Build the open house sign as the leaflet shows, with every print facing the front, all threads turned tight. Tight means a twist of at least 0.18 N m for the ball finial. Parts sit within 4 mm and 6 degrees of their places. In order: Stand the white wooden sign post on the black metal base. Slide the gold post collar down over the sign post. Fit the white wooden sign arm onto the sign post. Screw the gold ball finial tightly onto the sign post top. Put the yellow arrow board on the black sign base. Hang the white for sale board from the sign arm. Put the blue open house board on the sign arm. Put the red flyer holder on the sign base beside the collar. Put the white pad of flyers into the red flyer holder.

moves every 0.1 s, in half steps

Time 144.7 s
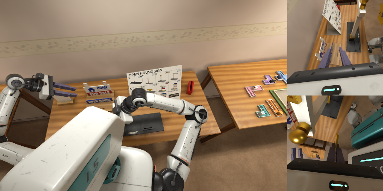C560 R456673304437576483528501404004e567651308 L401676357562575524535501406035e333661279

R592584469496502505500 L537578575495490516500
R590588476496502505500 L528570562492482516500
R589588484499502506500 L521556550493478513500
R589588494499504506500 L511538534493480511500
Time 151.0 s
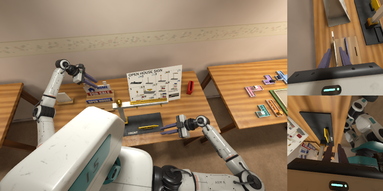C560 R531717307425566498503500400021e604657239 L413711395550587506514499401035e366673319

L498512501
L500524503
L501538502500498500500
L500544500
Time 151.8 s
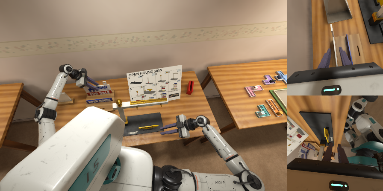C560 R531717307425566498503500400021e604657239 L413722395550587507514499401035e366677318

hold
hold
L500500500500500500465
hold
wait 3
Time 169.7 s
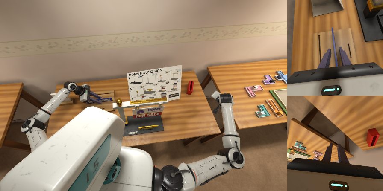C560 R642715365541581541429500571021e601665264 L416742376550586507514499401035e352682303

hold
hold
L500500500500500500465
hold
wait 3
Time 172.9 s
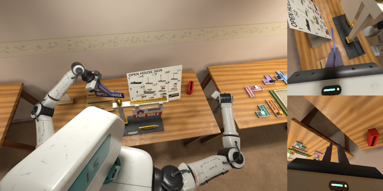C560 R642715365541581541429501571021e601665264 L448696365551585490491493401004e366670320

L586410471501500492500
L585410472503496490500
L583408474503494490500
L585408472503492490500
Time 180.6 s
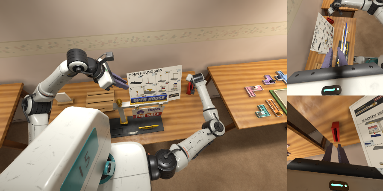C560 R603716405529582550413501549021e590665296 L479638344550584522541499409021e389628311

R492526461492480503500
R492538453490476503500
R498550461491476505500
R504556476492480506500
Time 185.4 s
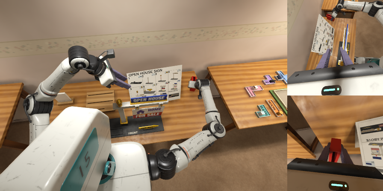C560 R604727401512587548402503519038e591666294 L481637347551583521540499408052e392628312

R477424464496482501500 L524504560501520504500
R467414460496476501500 L523512568502526506500
R453410458497470500500 L520520568502526506500
R434406457497462500500 L518528559499522506500
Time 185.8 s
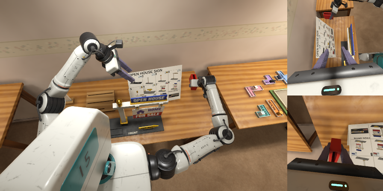C560 R595707392503588547400505498038e596659285 L486641363550586511521500402056e411625311

R417410455497456500500 L514536547499514506500
R399420461498448501500 L508542527501506502500
R383436466500442503500 L503542510502502499500
R371454473501440504500 L498536504
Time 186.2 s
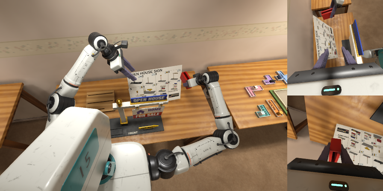C560 R576692384488588545406504465038e596657284 L488649368550586507516500401056e414628312

R364466478501438504500 L498524501
R363472480501436504500e485502539 L500512500
R363472480501436507500
R364468478499436506500
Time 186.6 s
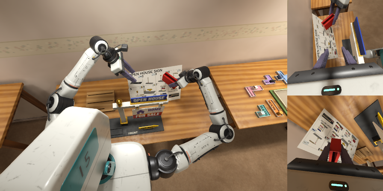C560 R547685379466587535432502427038e593658292 L488652368550586508516500401056e411631313

R367466479498436504500
R370464476500438503500
R375464475500438503500
R382464475500440503500
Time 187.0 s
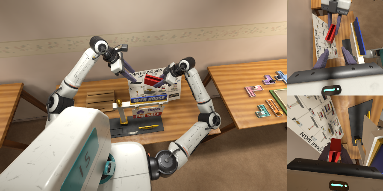C560 R519678374452587514474501404038e582658308 L488652368550586508516500401056e411631313

R392464478498446501500
R413468482500456500500
R432476484500466500500e451478541
R454484490500476500500e469474522 Le498498501
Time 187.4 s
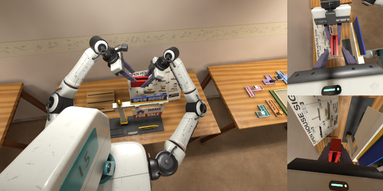C560 R499671370451587495509500400038e567654321 L488652368550586508516500401056e411630313

R472488494501484502500e486478508 L500500500
R488494497
hold
hold
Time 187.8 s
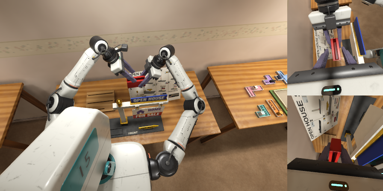C560 R495670369451587492516500401038e565651322 L488652368550586508516500401056e411630313

hold
L500510500
L502520499501500502500
L500532500
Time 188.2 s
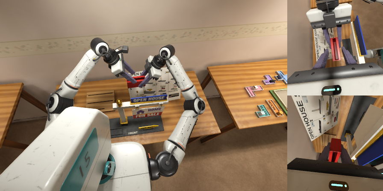C560 R495670369451587492516500401038e566652322 L488655368549587508516501401056e410632314

L499540498
L499542498
L500536500
L500526500
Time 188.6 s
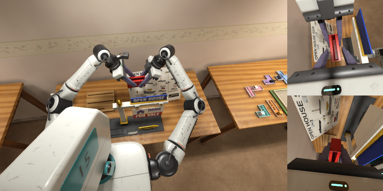C560 R495670369451587492515500401038e566652322 L488663368549587508516500401056e406638316

L500516500
hold
L500502500
L500500500500500500475
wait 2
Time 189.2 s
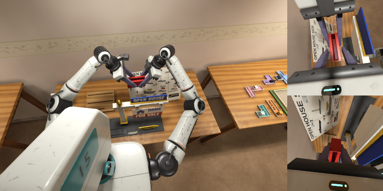C560 R495670369451587492515500401038e566652322 L488664368549587508516500401056e406639316

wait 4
L500500500500500500493
hold
hold
R500500500500498500512
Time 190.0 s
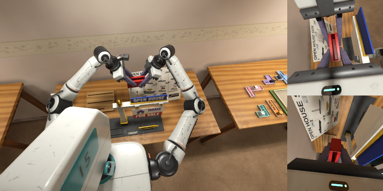C560 R495670369451587493515500401038e566652322 L488664368549587508516500401037e406639316

hold
L500500500500500500500
R500500500500500500500
hold
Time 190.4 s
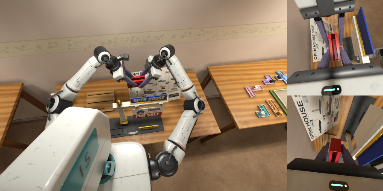C560 R495670369451587492516500401050e565652322 L488665368549587508516500401037e406639316

R500500500
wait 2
R507488499
R517474502e502476499
R525456503e504460495
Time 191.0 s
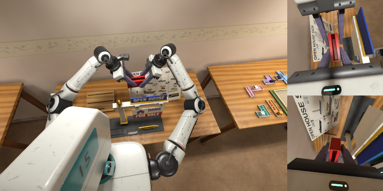C560 R497667369451587492516500401050e566649322 L488664368549587508516500401037e406639316

R532444506e501450494
R539436508500502500500e501446489
R546438510501506502500e505446486 L497500500
R555458516504514505500e523472474 L484502502499500498500
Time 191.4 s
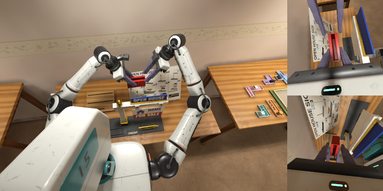C560 R505654371450586493514500401050e566638320 L488665368549587508516500401037e405639316

R563482522507522509500 L470504503498498497500
R573512529507532509500 L450510504496498495500
R583538532506540505500 L432518500498500494500
R588560528499546498500 L414528490501502494500
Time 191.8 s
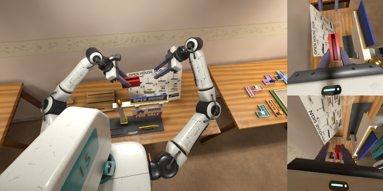C560 R521656377446583510491505401050e577642311 L477667368552585508517499401037e395644316

R590572524492546493500 L402540477502506496500
R584572521492542493500 L399550464504508499500e394564474
R577562518492538496500 L405558452508512501500
R568548513494532499500 L412562442512516503500
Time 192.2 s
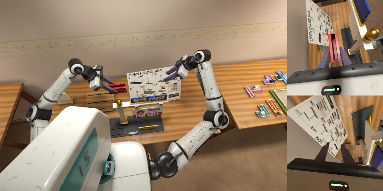C560 R539670381454586521460501408050e586647302 L456677361554584509512503401037e371657310

R556534510498526501500 L419566434514516505500
R540520507501518502500 L427570428514516505500
R526512505500510500500 L436574423515516506500
R512506503500506500500 L449576421514512505500
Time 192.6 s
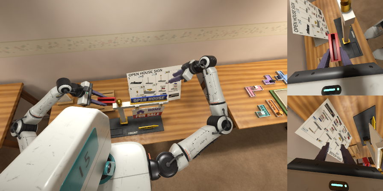C560 R549676383456586527447500415050e589650298 L440693345552584513500515401037e351668295

L463580420510506503500
L485580418506500501500
L508580418500494500500
L530578424496488498500
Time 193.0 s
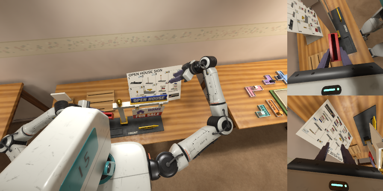C560 R549676383456586528446500416050e590650297 L436710328551584518500521402037e341676279

L546576432494482495500
L546570442494482495500
L537562453494486495500
L524554472
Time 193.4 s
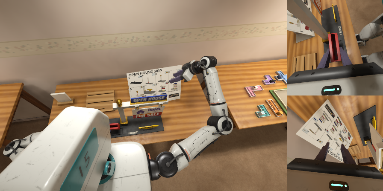C560 R549676383456586528446500416050e590650297 L446726315552583521513516402037e342686275

L511550484497496500500
L504540495
L500528500
L498514501
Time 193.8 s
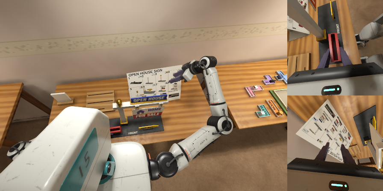C560 R549676383456586528446500416050e590650297 L447735313551583521515515402037e343690272

hold
hold
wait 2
L500502500
L501506502502502499500
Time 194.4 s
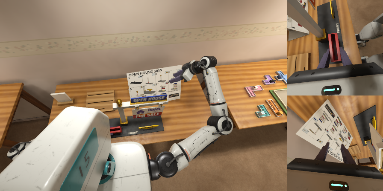C560 R549676383456586528446500416050e590650297 L447736313551583520514515402037e343690272

L501510502
L500508500
L500506500
L500506500
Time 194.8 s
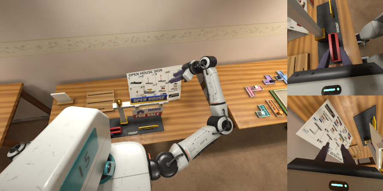C560 R549676383456586528446500416050e590650297 L447737313552583521514516402037e343691271

L499506498
L495504494
L493502491
L495502494497500500500
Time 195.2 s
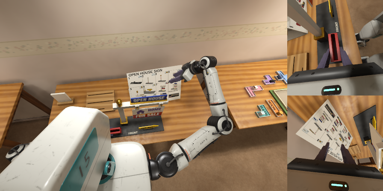C560 R549676383456586528446500416050e590650297 L447738312552583521514516402037e342691270

L496504498491500502500
L497506500487500503500
L497508500485500504500
L498510501485500504500
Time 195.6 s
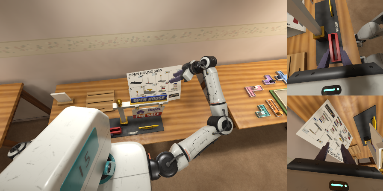C560 R549676383456586528446500416050e590650297 L447739313552584514514508401037e343691272

L498512501485500504500
L500510500488500504500
L501510502492500503500
L501510502
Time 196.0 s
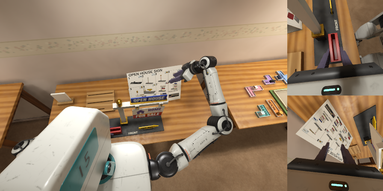C560 R549676383456586528446500416050e590650297 L447741313550586508514501401037e346692276

L501506502497500500500
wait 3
L500502500500500500516
hold
hold
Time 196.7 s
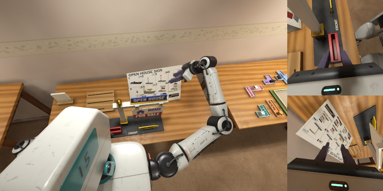C560 R549676383456586528446500416050e590650297 L447742314550586507514500401037e346692276

hold
hold
hold
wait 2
L500484500
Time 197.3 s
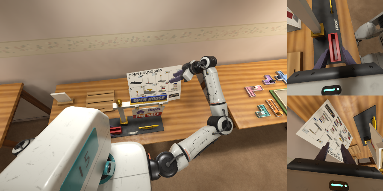C560 R549676383456586528446500416050e590650297 L447742314550586507514500401053e346692276

L500464500
L498444501
L498428501500500500488
L495418509500496500500
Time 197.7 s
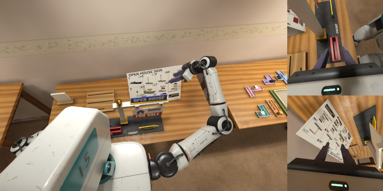C560 R549676383456586528446500416050e590650297 L447730314550586507514500401053e346688279

L490416523500488500500
L478414547498476501500e496452528
L465412570497464502500
L458416586496456501500
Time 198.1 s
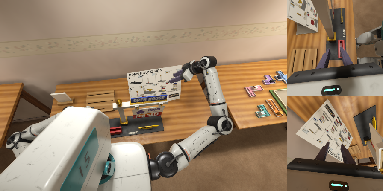C560 R549676383456586528446500416050e590650297 L442711323547587515531499405041e345678285

L457422594497450500500
L452428598498446501500
L446432600498444501500
L436436597497442500500
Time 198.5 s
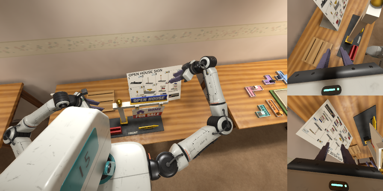C560 R549676383456586528446500416050e590650297 L431695344538588530565497424041e347669290

L430440592497440500500
L422446586496440498500
L417452576496438498500
L410456567496438498500
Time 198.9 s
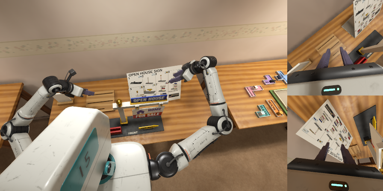C560 R549676383456586528446500416050e590650297 L414683363523589540592493461041e349661294

L407462559495438496500
L404468552495438496500
L401472546496438495500
L401476541496438495500
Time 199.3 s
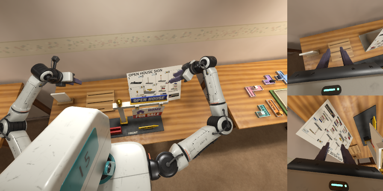C560 R549676383456586528446500416050e590650297 L393675374507590543599489508041e349655295

L400482537498438494500
L403488532499438496500
L405494528500438497500
L413504522500438500500
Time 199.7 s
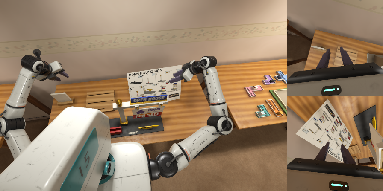C560 R549676383456586528446500416050e590650297 L372673381491591541584485552041e351651296

L418512515500438503500
L426522509499438506500
L433534501499438508500
L444548493497438510500
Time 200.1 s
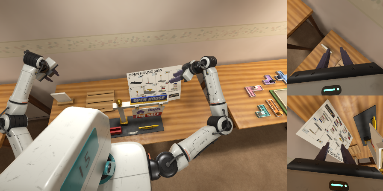C560 R549676383456586528446500416050e590650297 L355677383471591530551488585041e354650299

L452560487496438511500
L458570482493440513500
Re500498500 L464574477490442513500e533510523
L470574478490450510500e534512524
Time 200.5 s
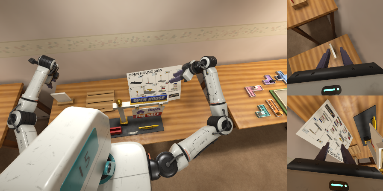C560 R549676383456586528446500416050e590650297 L346692379454588507509496600041e360653304

L477570483493460508500e530518520
L487568490495476504500
L495558496498490501500
L499544498
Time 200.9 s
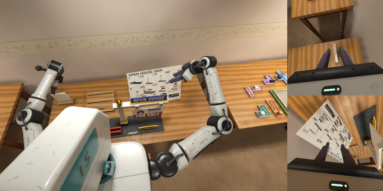C560 R549676383456586528446500416050e590650297 L342708377450587494488500599041e365659307

L500532500
L501516502
hold
hold
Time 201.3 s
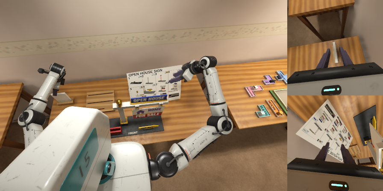C560 R549676383456586528446500416050e590650297 L342711377450587495489500599041e364660306

hold
L499512498
L498528497498498501500
L498542497
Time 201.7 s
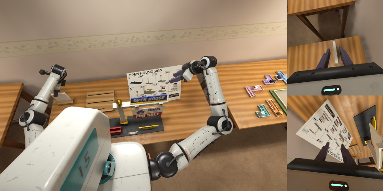C560 R549676383456586528446500416050e590650297 L342715376450586494488500599041e365661306

L499544498
L500538500
L500524500
L500512500
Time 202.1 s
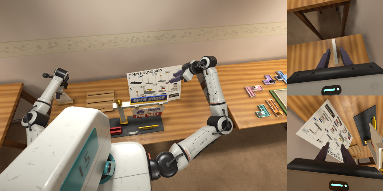C560 R549676383456586528446500416050e590650297 L342722376450586494488500599041e365665306

L500504500
hold
hold
L500500500500500500466
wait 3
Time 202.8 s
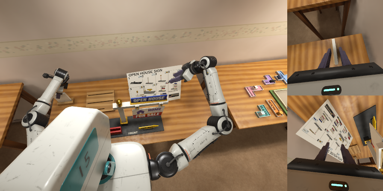C560 R549676383456586528446500416050e590650297 L342722376450586494488500599023e365665306

hold
hold
L500492500
L500480500500500500496
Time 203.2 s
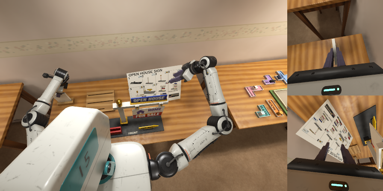C560 R549676383456586528446500416050e590650297 L342721376450586493488500599011e365665306

L501464502
L501450502
L511438507500510500500
L523436517502522499500
